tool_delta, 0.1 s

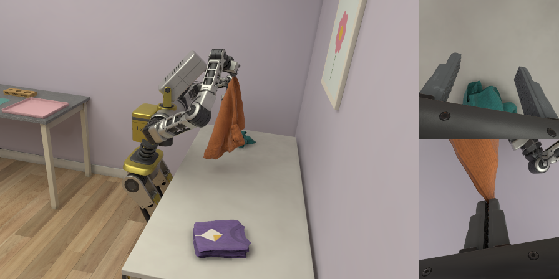R 148 381 1638, 42 52 74, -86 -3 51, 2. L 193 704 1948, 7 90 -42, -89 25 38, 66. Base. Camera 1735, 3 41 91, 100 -8 0

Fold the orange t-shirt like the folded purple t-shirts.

R483503495497496493498 L500500500
